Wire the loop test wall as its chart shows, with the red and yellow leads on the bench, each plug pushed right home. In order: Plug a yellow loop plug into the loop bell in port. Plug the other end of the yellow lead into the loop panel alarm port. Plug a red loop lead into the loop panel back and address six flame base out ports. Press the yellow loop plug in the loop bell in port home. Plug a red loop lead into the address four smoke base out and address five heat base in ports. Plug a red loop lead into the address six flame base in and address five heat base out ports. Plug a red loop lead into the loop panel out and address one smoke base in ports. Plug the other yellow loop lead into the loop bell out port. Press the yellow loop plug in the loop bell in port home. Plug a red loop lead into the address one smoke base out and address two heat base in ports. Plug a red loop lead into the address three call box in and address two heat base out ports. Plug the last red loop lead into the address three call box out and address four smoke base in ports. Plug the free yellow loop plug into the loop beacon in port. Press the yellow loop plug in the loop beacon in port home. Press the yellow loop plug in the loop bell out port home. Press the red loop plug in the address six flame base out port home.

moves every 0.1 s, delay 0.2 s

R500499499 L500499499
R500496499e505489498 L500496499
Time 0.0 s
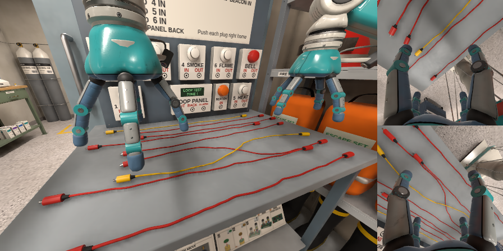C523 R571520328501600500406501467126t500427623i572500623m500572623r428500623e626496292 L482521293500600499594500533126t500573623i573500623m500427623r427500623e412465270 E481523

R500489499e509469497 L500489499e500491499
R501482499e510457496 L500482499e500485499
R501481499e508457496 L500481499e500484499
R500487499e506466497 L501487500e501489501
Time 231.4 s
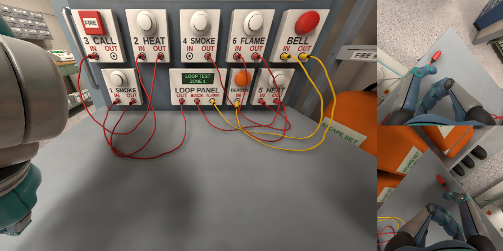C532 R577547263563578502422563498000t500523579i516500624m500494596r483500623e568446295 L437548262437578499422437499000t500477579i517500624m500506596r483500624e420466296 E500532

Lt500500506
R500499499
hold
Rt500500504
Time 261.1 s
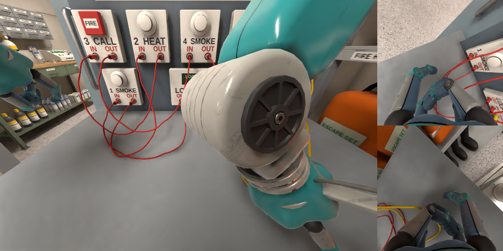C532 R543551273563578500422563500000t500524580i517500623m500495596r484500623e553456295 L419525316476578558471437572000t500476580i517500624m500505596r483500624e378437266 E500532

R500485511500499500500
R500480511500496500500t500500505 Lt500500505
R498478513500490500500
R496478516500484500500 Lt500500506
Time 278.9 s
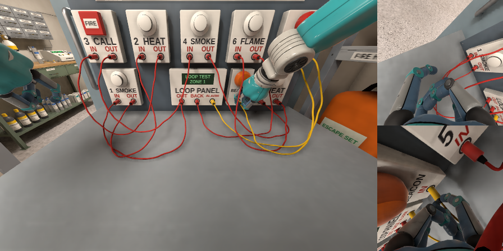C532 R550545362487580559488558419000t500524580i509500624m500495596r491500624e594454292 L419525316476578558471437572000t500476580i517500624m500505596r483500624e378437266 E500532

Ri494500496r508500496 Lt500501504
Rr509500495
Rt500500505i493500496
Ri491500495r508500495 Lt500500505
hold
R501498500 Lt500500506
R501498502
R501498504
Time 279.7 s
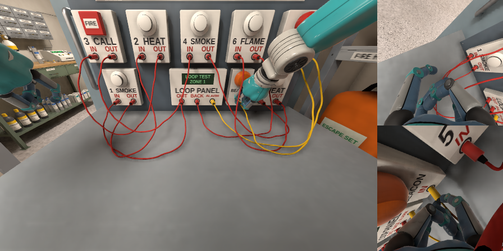C532 R550545362487580559488558419000t500524579i508500624m500494596r492500624e594454292 L419525316476578558471437572000t500476579i517500624m500506596r483500624e378437266 E500532

R501498506
R501498507 Lt500501504
Rt500500504i497500500r503500499
Ri496500500r504500499
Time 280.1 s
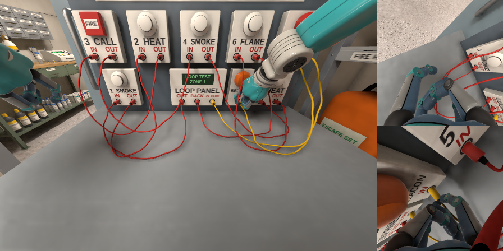C532 R550545363487580558488557419000t500524580i508500623m500495596r492500624e593454293 L419525316476578558471437572000t500476580i517500624m500505597r483500624e378437267 E500532

R501498503i495500499r506500498
R501497499t500500505i493500498r507500498 Lt500500505
Ri492500496r509500496
Ri491500495r510500495 Lt500500506
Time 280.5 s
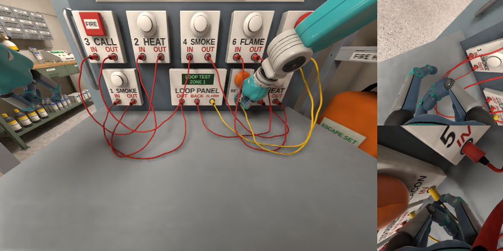C532 R550545363487580559488557419000t500524579i508500625m500494596r492500624e594453293 L419525316476578558471437572000t500477579i517500624m500506596r483500624e378437267 E500532

hold
hold
hold
Rt500499504i506500500r494500500 Lt500500505
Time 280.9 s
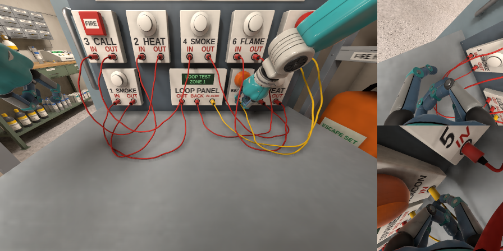C532 R550545363487580559488558419000t500524580i508500624m500495596r492500624e594453292 L419525316476578558471437572000t500476580i517500624m500505597r483500624e378437267 E500532

Lt500501504
Ri506500500r494500500
R500499499t500500505i507500501r494500500
Ri503500501r493500501 Lt500500505
Rt500500506i502500500r497500500
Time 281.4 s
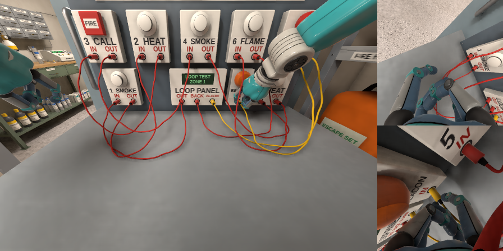C532 R550545363488580559488558419000t500523579i513500624m500494596r486500624e594453292 L419525316476578558471437572000t500477579i517500624m500505596r483500624e378437266 E500532

Lt500500506
Ri501500499r501500499
hold
Rt500500504
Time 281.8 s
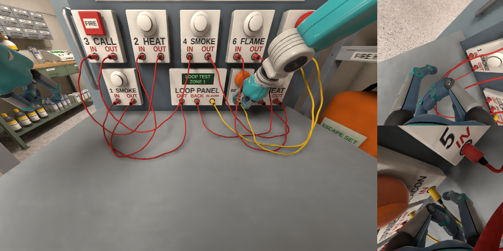C532 R550545363487580559488558419000t500524580i516500624m500494596r483500624e594453292 L419525316476578558471437572000t500476580i517500624m500506596r483500624e378437266 E500532

Lt500501505
Lt500501504
R500498499
R501496495
R501492490t500500505 Lt500500505
R501488483t500500506
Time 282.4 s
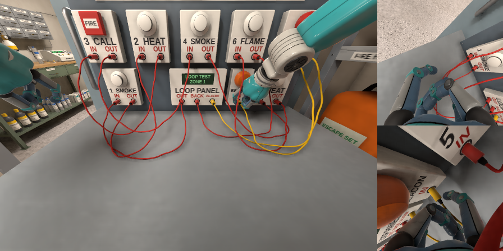C532 R550544361487580559487558419000t500524579i516500624m500494596r483500624e595453292 L419525316476578558471437572000t500477579i517500624m500506596r483500624e378437266 E500532

R501486477 Lt500500506
R500486470
R499489467
R499491472t500499504
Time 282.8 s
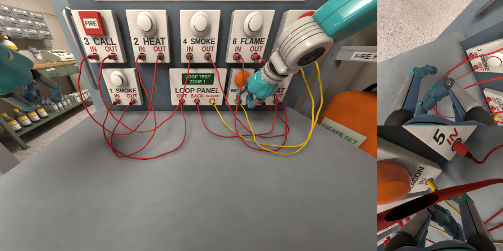C532 R550539351487580559488558419000t500524580i517500624m500495596r483500624e601449289 L419525316476578558471437572000t500476580i517500624m500505596r483500624e378437266 E500532

R499494480 Lt500501504
R499496490
R500498496
Rt500500505
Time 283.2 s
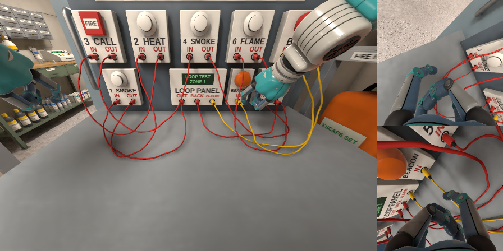C532 R550537344487580559488558419000t500523579i517500624m500494596r483500624e605447286 L419525316476578558471437572000t500477579i517500624m500505597r483500624e378437266 E500532

Lt500500505
Rt500500506
Lt500500506
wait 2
Rt500500505
Rt500499504e493493501 Lt500500505
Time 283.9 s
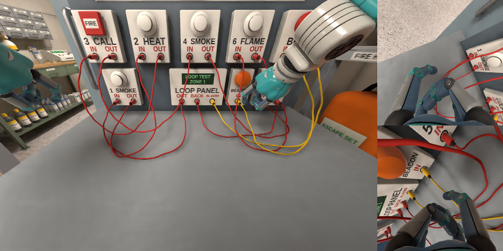C532 R550537344487580559488558419000t500524580i517500624m500495596r483500624e605447286 L419525316476578558471437572000t500476580i517500624m500505596r483500624e378437266 E500532

Re486486502 Lt500501504
R499498500e481483503
Rt500500505e482484502
Re487489501 Lt500500505
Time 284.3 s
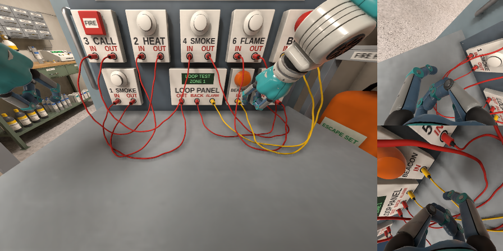C532 R550537344487580559488558419000t500523579i517500624m500494596r483500624e600442287 L419525316476578558471437572000t500476579i517500624m500505597r483500624e378437266 E500532

Rt500500506
Lt500500506
hold
hold
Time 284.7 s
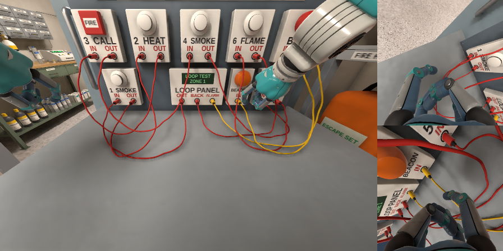C532 R550537344487580559488557419000t500524579i517500624m500494596r483500624e596439287 L419524316476578558471437572000t500476579i517500624m500506596r483500624e378437266 E500532

R499495493t500500504e508500497
R499490485e514499494 Lt500501505
R499484474e520497490 Lt500501504
R499477465501500498500e520492486
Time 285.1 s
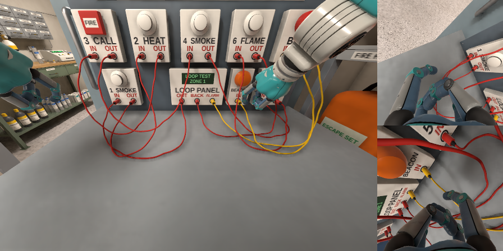C532 R550536342487580559487557419000t500524580i517500624m500495596r483500624e599439286 L419524316476578558471437572000t500476580i517500624m500505597r483500624e378437266 E500532

R502469464501500494500
R505462468501499489500t500500505 Lt500500505
R510455477501499483500e496464481
R515452486501499478500e493466480 Lt500500506
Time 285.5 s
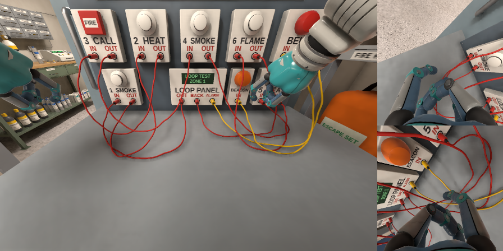C532 R550525329492580560491559420000t500524579i517500624m500494596r483500624e604430279 L419524316476578558471437572000t500477579i517500624m500506596r483500624e377437266 E500532

R520456501501499477500e495476484
R523464514500500478500e495484490
R525472526500500481500e494491496
R525478534501499483500t500499504e498501502 Lt500501505
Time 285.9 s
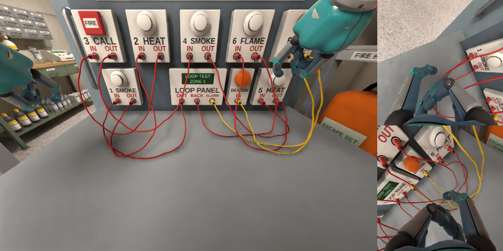C532 R558507326515577562511560421000t500524580i517500624m500495596r483500624e602419272 L419524316476578558471437572000t500476580i517500624m500505596r483500624e378437266 E500532

R525483538501499484500e498507507 Lt500501504
R523486538501500486500
R517490535501499489500t500500505
R510496530501499493500e498514512 Lt500500505
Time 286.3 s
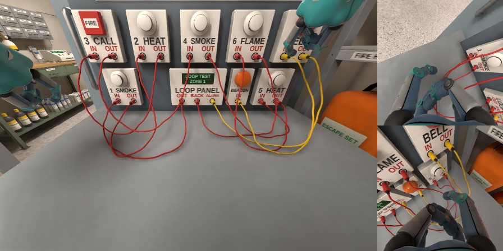C532 R569499341533571562527556422000t500523579i517500624m500494596r483500624e601420274 L419524316476578558471437572000t500477579i517500624m500505596r483500624e378437266 E500532

R505501522t500500506e501516512
R503502514 Lt500500506
R500500506
hold
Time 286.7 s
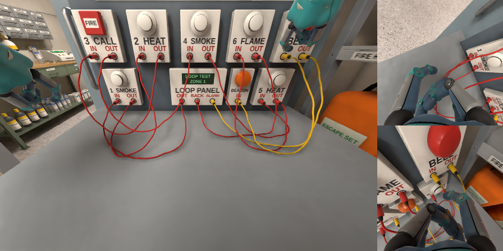C532 R573498353538568563532554422000t500524579i517500624m500494596r483500624e600425278 L419525316476578558471437572000t500476579i517500624m500506596r483500624e378437266 E500532

Rt500500504
Lt500501505
Lt500501504
hold
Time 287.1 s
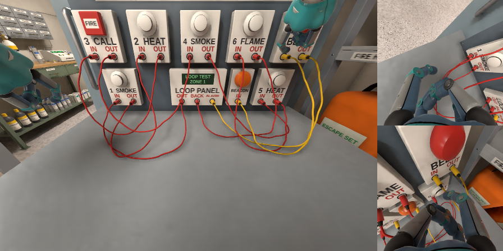C532 R573498354538567563532555423000t500524580i517500624m500495596r483500624e600426278 L419525316476578558471437572000t500476580i517500624m500505597r483500624e378437266 E500532

hold
R505499499500500495500t500500505 Lt500500505
R510499499500500489500
R516499499500500482500 Lt500500506
R521499498500501476500e493509509
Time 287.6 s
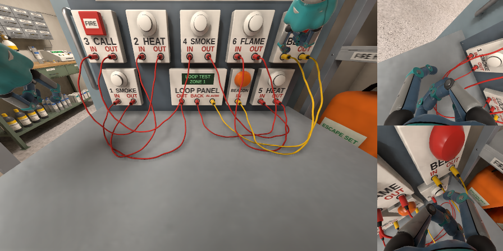C532 R575499354541566563534553423000t500524579i517500624m500494596r483500624e598425279 L419525316476578558471437572000t500476579i517500624m500506596r483500624e378437266 E500532

R523500498500500474500e499518511
R524502499500500476500e500518510
R521506503500500482500t500499504e501517509 Lt500501505
R517510506500500489500e505519508 Lt500501504
